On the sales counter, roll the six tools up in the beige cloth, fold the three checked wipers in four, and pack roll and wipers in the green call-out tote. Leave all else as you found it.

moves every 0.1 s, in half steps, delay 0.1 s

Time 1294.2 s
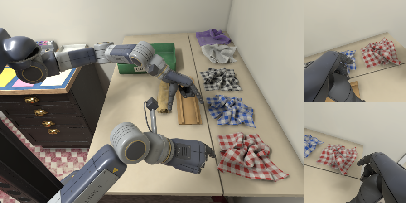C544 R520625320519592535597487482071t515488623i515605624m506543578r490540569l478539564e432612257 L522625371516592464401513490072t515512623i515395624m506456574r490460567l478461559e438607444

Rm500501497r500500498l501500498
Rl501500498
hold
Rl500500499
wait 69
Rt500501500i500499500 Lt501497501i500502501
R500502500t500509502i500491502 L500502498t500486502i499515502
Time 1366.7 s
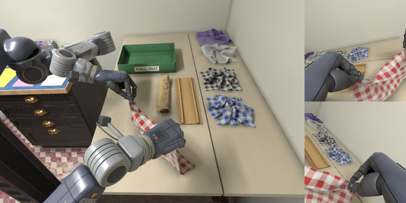C544 R504618328523591535578461549000t516538626i516552626m506545563r490543555l478542551e421612245 L472613367538589474411528465000t517447623i525450626m505445625r490457555l478458550e438595446

R475528483494500508500 L477524485500504510500e504494496
R475526483496500508500 L479522483500504508500e508506488
R475526481496500508500 L479524483498504508500
R475528483496500508500 L477526483498506510500
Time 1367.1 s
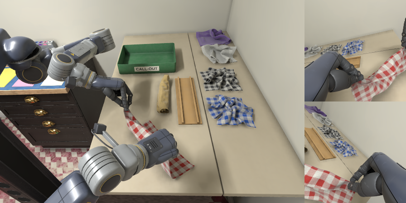C544 R500623324518593532580467550000t516538626i516552626m506545563r490543555l478542551e418613243 L467618364532591473408522468000t517447623i525450626m504445625r490457555l478458550e439594444

R475526483496500508500 L477524485498506510500
R475526483496500510500 L479522485500504510500
R475526485496500508500e484500489 L479522485500504508500
R479524485496500506500 L480520487498504508500
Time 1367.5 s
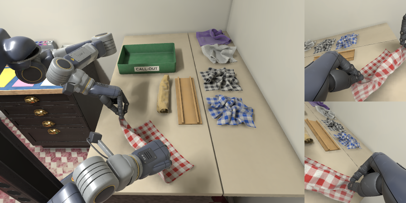C544 R494630320512595529582474551000t516538626i516552626m506545563r490543555l478542551e414616240 L462624360524592470406515471000t517447623i525450626m504445625r490457555l478458550e440597442

R480518487496500506500 L484516489498502506500
R484512491496500506500 L488510494500502504500
R490508496 L492506496
hold
